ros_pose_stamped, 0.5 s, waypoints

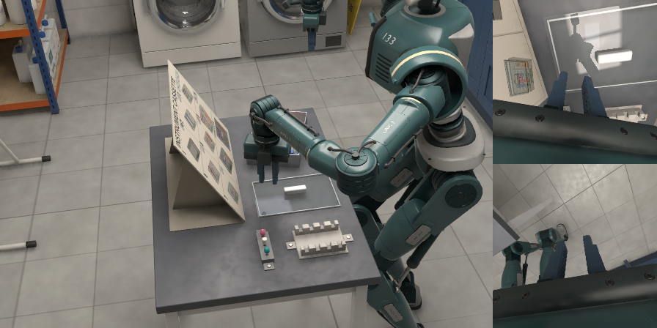R 292 -387 952, -1 0 -100, -14 -99 0, 26. L 431 241 898, 0 0 -100, -98 19 0, 23. Base. Camera 385 1587 1968, 6 -79 -60, -100 -3 -5
right_pose: {position: {x: 0.2925, y: -0.3871, z: 0.9515}, orientation: {x: 0.998, y: -0.071, z: -0.003, w: 0.001}}
right_gripper: {position: 0.0263}
left_pose: {position: {x: 0.4306, y: 0.2406, z: 0.8982}, orientation: {x: 0.638, y: -0.770, z: 0.002, w: 0.001}}
left_gripper: {position: 0.0235}
base: {forward: 0.0000, left: 0.0000, turn_left: 0.000}

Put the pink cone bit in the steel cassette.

left_pose: {position: {x: 0.4447, y: 0.3927, z: 0.8932}, orientation: {x: 0.630, y: -0.777, z: 0.000, w: 0.000}}
base: {forward: 0.0001, left: 0.0001, turn_left: 0.000}
